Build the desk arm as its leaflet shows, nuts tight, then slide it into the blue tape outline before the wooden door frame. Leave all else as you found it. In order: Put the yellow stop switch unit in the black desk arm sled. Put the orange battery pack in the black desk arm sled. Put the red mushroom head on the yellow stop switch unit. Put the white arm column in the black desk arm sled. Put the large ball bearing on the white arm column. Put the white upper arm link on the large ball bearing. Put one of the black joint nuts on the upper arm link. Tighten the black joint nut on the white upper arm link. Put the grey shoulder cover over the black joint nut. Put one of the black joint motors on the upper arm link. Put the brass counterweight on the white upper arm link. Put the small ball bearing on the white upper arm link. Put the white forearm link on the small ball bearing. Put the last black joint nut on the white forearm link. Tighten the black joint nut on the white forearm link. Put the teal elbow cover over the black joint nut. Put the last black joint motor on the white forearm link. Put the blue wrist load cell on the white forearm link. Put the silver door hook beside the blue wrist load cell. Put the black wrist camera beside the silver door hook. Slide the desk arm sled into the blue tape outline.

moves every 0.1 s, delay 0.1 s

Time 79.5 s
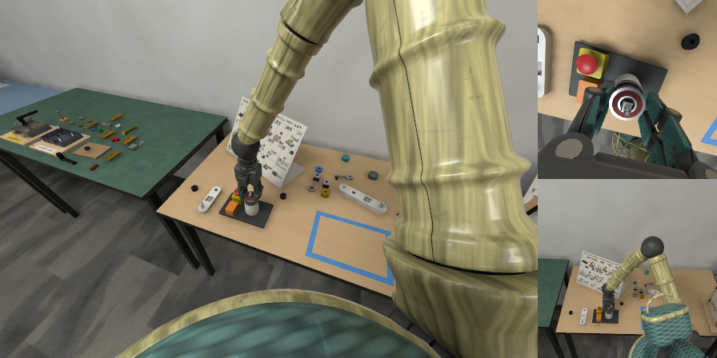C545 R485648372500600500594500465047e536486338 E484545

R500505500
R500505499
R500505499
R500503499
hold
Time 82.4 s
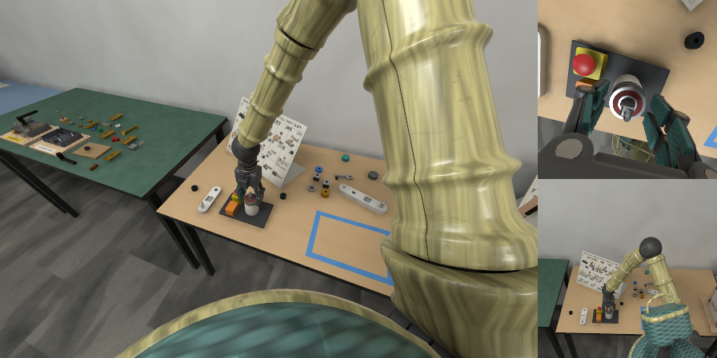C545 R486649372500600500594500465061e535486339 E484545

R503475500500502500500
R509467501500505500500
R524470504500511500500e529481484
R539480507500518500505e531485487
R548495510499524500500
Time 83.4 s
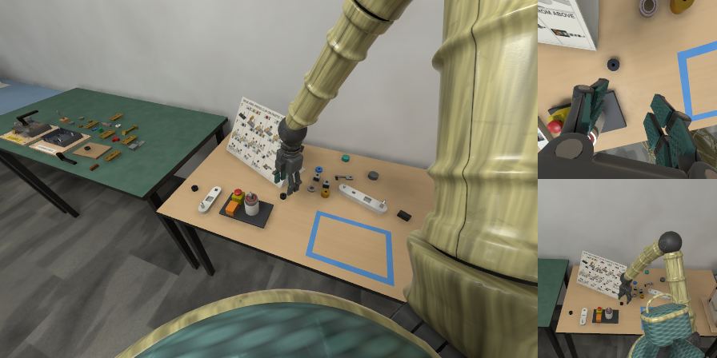C545 R526641381499600499550500413063e558478332 E484545

R556513512500528499500e517506506
R556513511500528499503
R557513512500528499500
R557513512500528499500
R557513512500528500500e523511507
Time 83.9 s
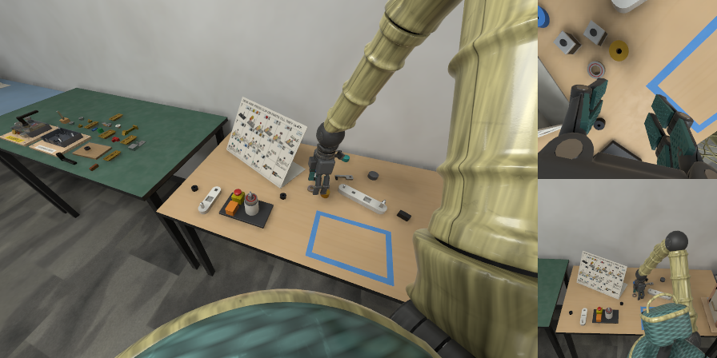C545 R557649387499600499497499400066e570482336 E484545

R556513511501528500500e524512507
R553512511501526499500e521512507
R548511510500524499503e518512507
R542511509500521499500e516513508
R538512508500519499500
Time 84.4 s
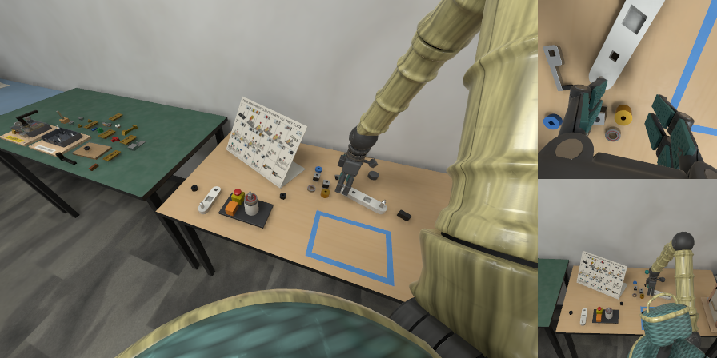C545 R585655393499600500451499413069e583489339 E484545

R532515506500516499500
R524516505500512499500
R514515503500507500500
R505512502501503500500
R501507500
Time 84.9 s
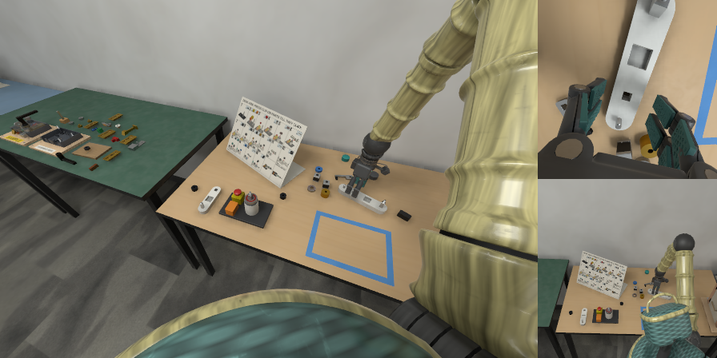C545 R597664395499600499435499424069e588496344 E484545

hold
hold
hold
hold
R500507499
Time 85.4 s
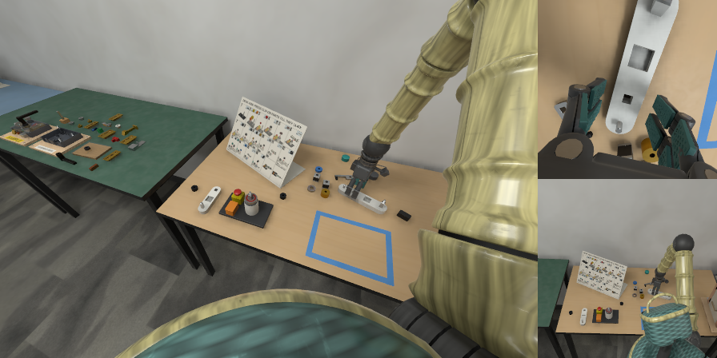C545 R597664395499600500435500424069e588497345 E484545

R500514499
R500516500
R499514500500500499487
R499507499
R499502499500500500469
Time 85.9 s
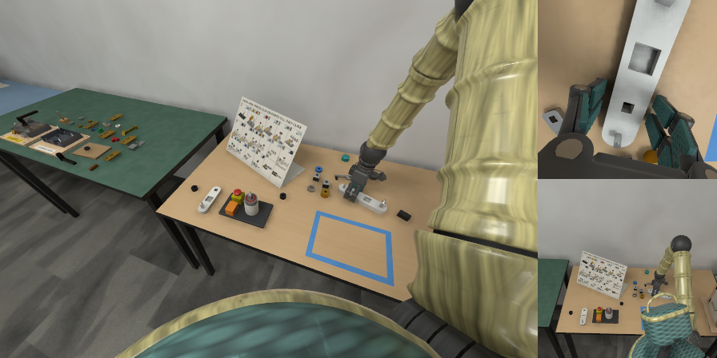C545 R597671395500600500435500424056e587502349 E484545

hold
hold
hold
R499492500
R496483499500499500500
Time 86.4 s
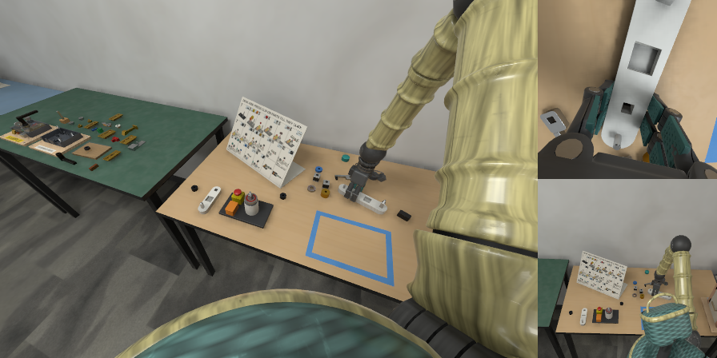C545 R597670395500600500435500424048e588501348 E484545

R485474496500498499500e488479487
R471470493500498499500e479475486
R459473491500497500500e469476488
R451479490500495500500e464480491
R445482489499495500500e461482491
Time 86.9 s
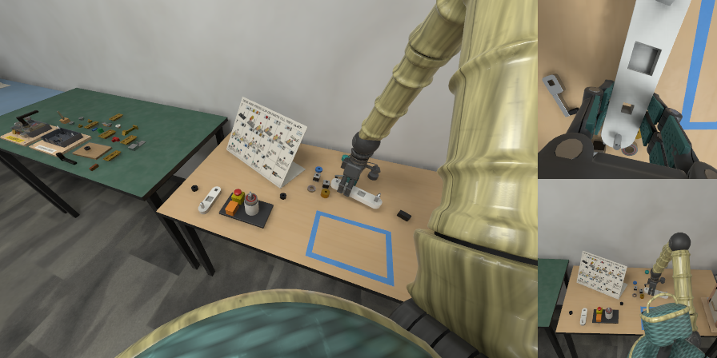C545 R580657392500600501440501420048e575489342 E484545

R441482488499495500500e459483490
R439483487500494500500e458484488
R438482487500494500500e459485487
R439482488499495500500e461485485
R439483488499495501500
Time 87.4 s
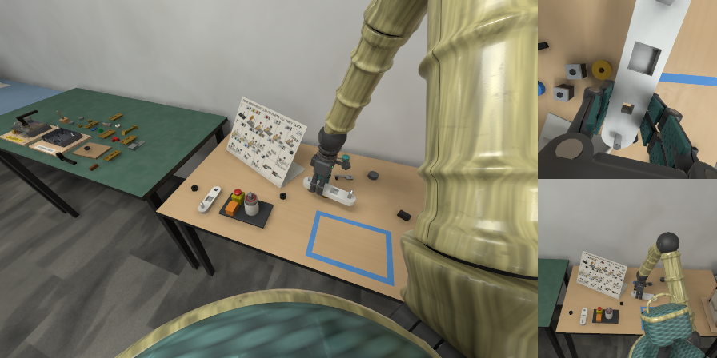C545 R547648385501600500448501415048e551480334 E484545

R439483488500494501500
R439482487500494500500
R439482487500495500500
R440482488499495501500e470492480
R445484489499495501500e476493483
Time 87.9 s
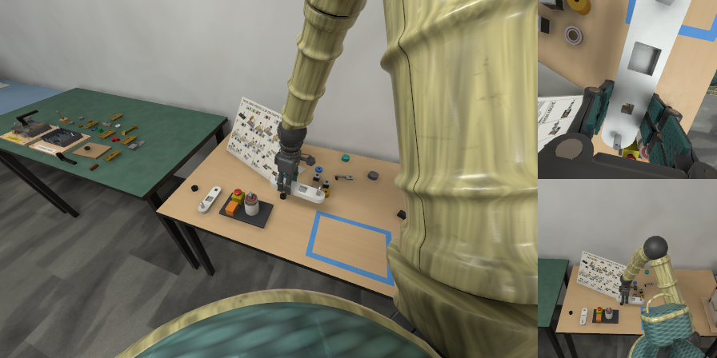C545 R514638378501600500457501410048e529474323 E484545

R451486490500495501500e477495484
R457488492500496501500e480497486
R462491493500497500500e482499489
R466497494500497500500e483502495
R471503495499497501500e483505499
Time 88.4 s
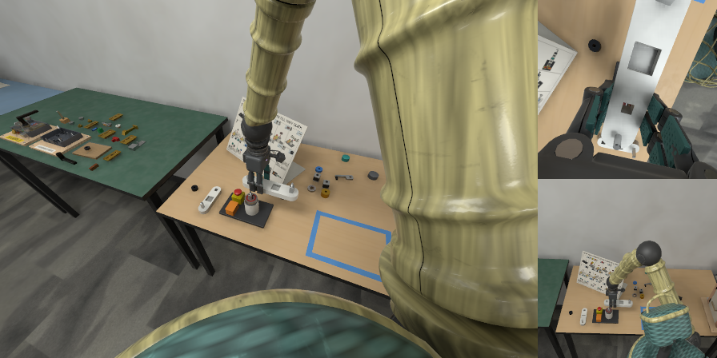C545 R491634373501600500463501407048e517472316 E484545

R481509497e487508503
R491511498500499500500e493508506
R498507499e498504505
Re500501502
R500499500
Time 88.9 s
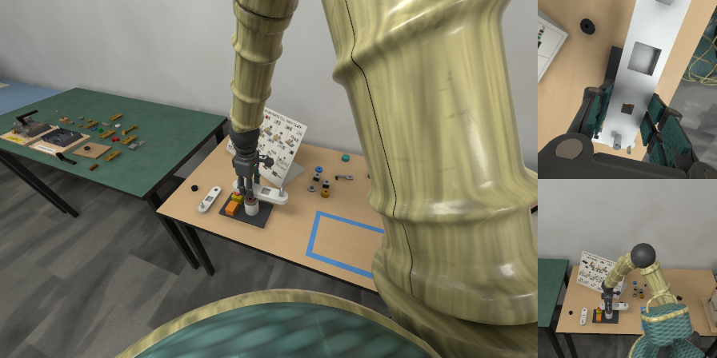C545 R485637372500600500465500406048e513475317 E484545

hold
R500500500
R500502500
R499503500500501500500
R499504500
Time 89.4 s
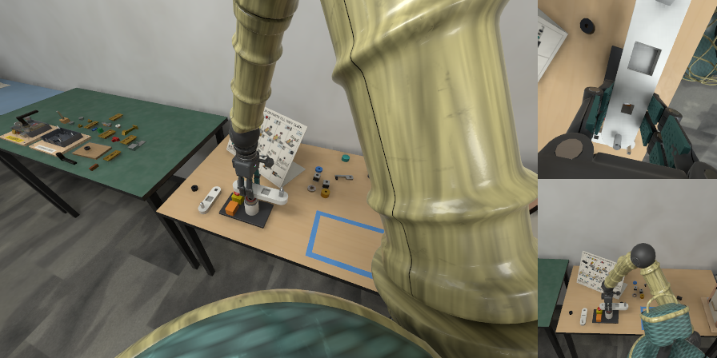C545 R485638372500600500465500406048e512476318 E484545

R499505500
R500505500
R500505500
R500505500
R500505500
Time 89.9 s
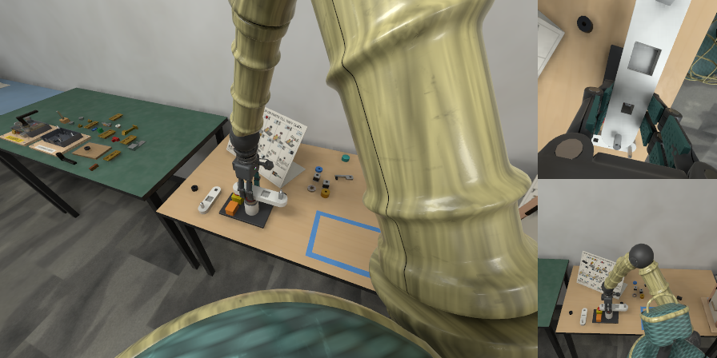C545 R485641372500600500464500407048e511478320 E484545

R500505499
R500505499
R500505500
R500506499500500500500
R500505499
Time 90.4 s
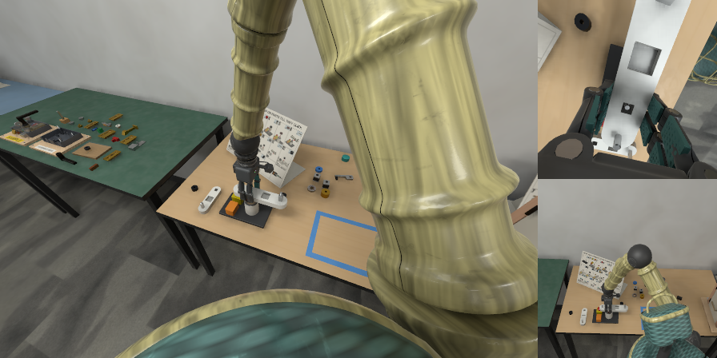C545 R485645372500600500465500407048e510479322 E484545

R500504499
R500504499
R500505499
R500506500
R500505499
